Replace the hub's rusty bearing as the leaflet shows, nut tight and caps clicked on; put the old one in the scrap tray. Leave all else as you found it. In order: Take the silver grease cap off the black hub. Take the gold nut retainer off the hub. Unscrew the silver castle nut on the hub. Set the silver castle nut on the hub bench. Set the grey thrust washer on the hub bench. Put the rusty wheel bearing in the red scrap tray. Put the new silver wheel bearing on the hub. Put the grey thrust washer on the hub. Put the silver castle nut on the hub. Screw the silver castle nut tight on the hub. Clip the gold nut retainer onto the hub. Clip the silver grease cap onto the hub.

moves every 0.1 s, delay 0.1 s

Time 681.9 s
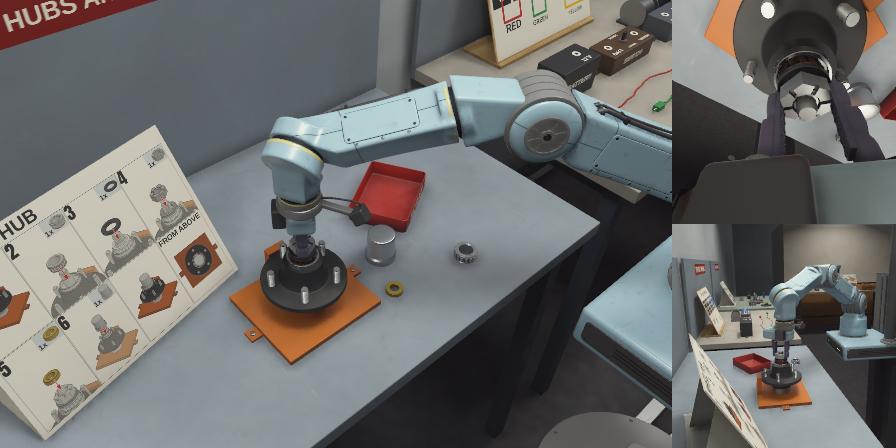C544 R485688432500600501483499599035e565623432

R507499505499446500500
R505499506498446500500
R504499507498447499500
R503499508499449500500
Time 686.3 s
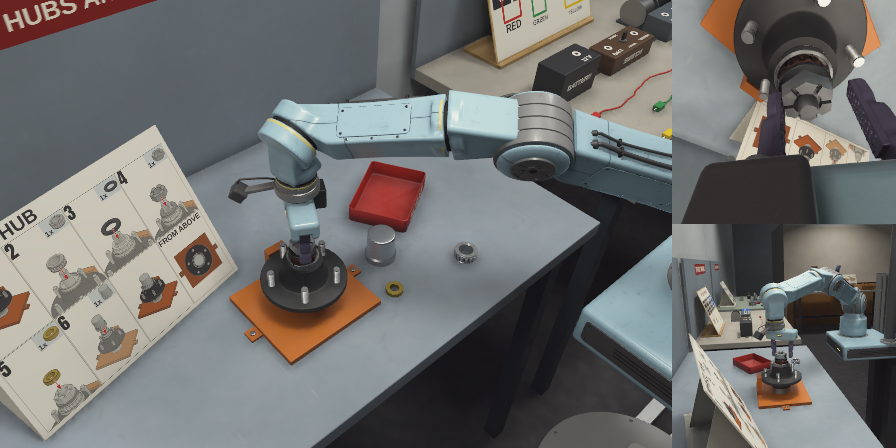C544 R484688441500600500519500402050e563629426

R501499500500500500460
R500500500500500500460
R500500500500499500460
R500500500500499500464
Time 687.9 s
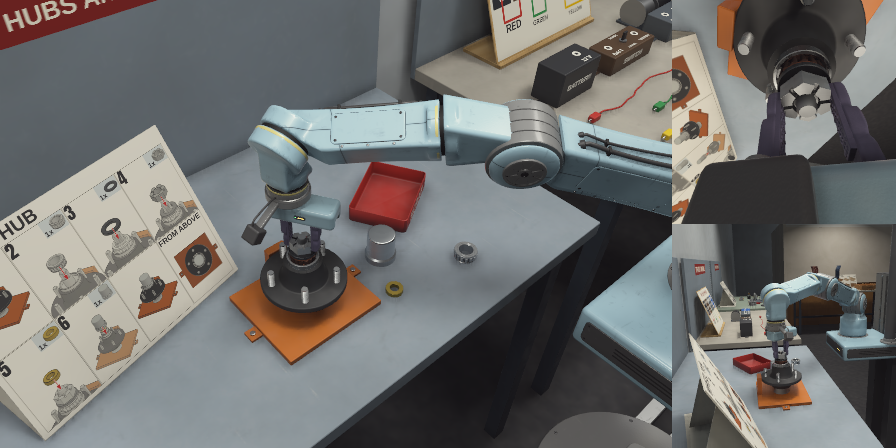C544 R480688437500600500598500478035e561634429

R502500493499446500500
R503500493499446500500
R505500494499445500500
R506500495499444500500
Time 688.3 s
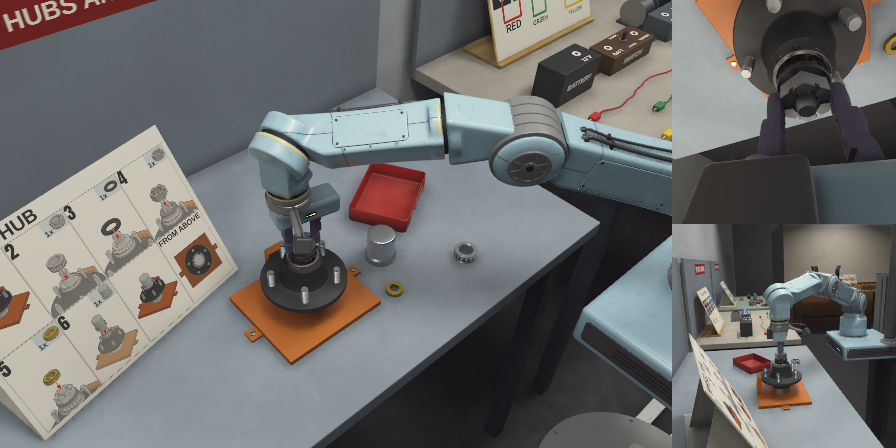C544 R481688434500600501583500555035e562632429

R507500496499444500500
R508500498498444500500
R508500500498444500500e506485514
R508500502498444500500e506487515
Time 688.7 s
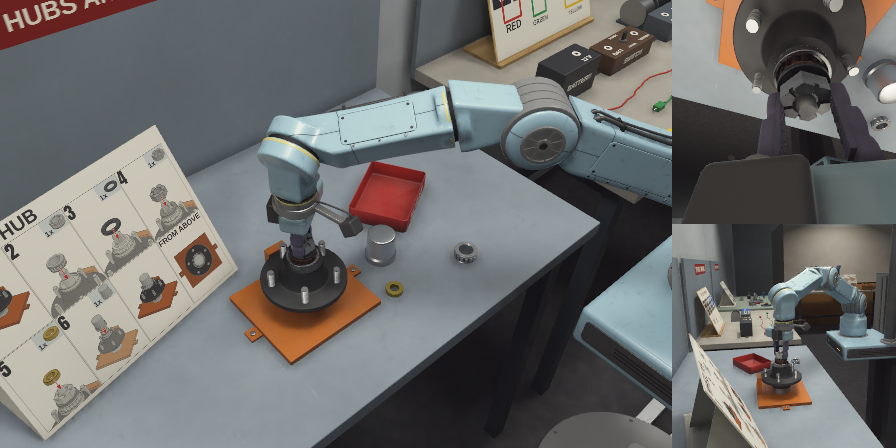C544 R484688432500600501514499599035e565625430

R507500503498446500500e505490514
R507500504499447500500e505492514
R506500505499447500500
R505500507499446500500
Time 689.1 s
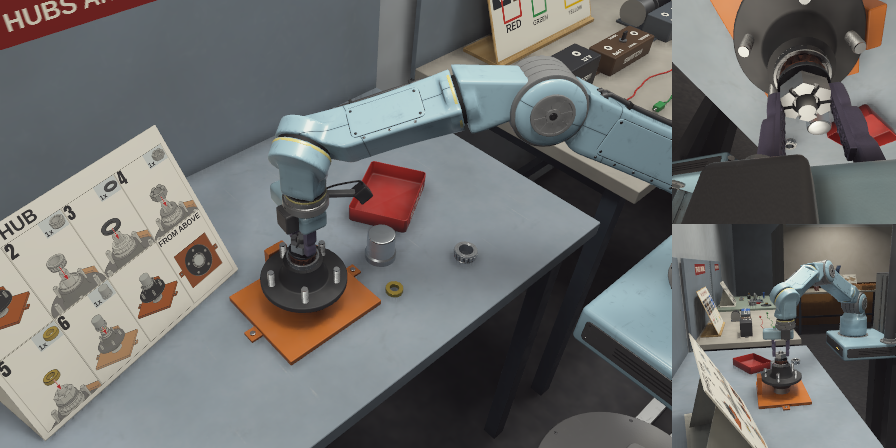C544 R487688433499600501437499578035e567620436

R503500507499448500500
R502499507499448499500
R500499507499450499500
R499499507499451499500
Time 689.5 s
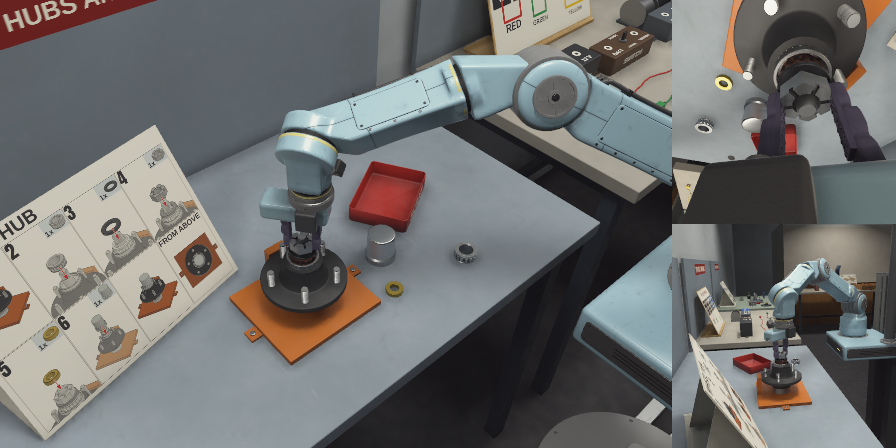C544 R489688436499600501401499510035e568619442

R498499507499453499500
R497500506499457499515
R498500504499470500500
R499500502499486500500
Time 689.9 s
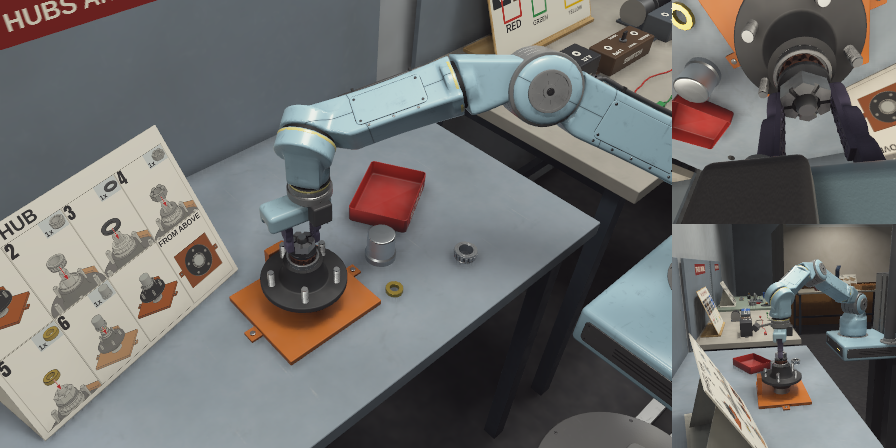C544 R488688439499600500417500444035e568621445

hold
hold
R502500499500511499500
R507500498500527499500
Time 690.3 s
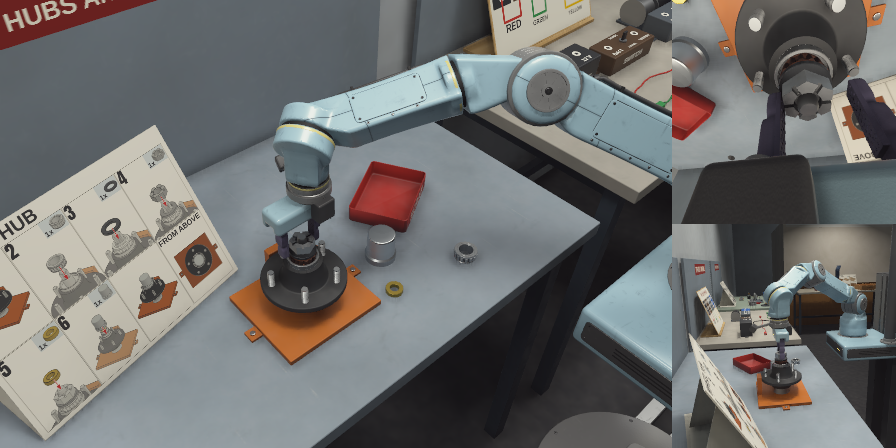C544 R488688439499600500425499434050e568622446

R508500496500539500500
R506500493501545500500
R502500489501549499500
R500500488500550500500
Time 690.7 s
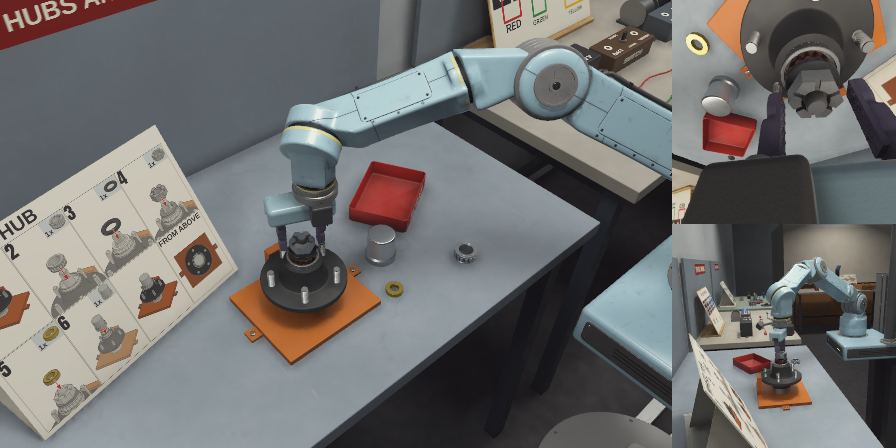C544 R491688438500600500402500481050e569618444

R498499490500550500500
R496499491500552500500
R493501490501553499500
R491501492501555499500
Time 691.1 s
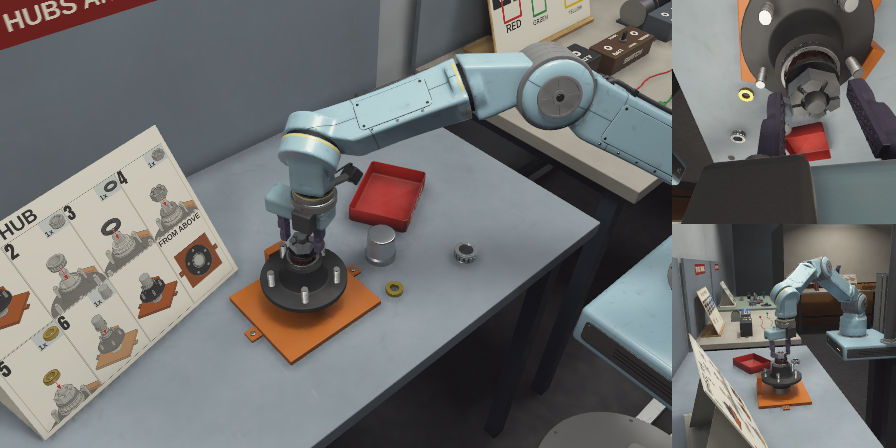C544 R490687433499600499416500554050e569618438

R490500493500555500500
R490500496500555500500
R488500498500556499500
R487501501501557499500
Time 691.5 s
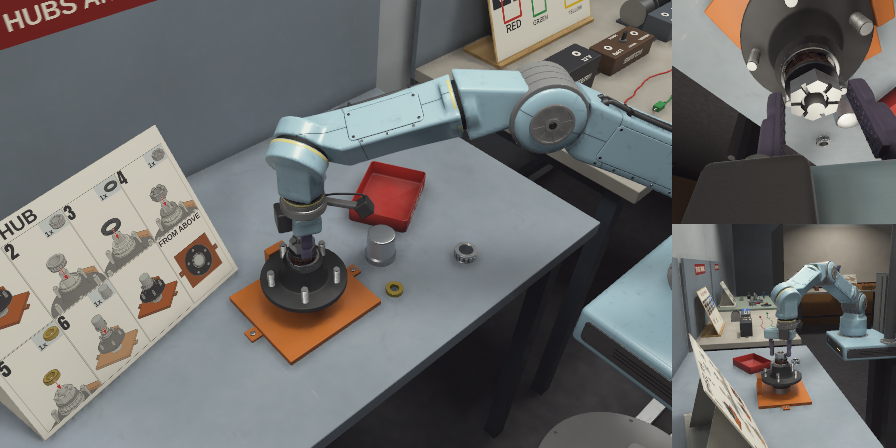C544 R486687430499600499483500598050e566622432

R488501503501556500500
R490500506500556500500
R492500508500555499500
R493501510500555499500
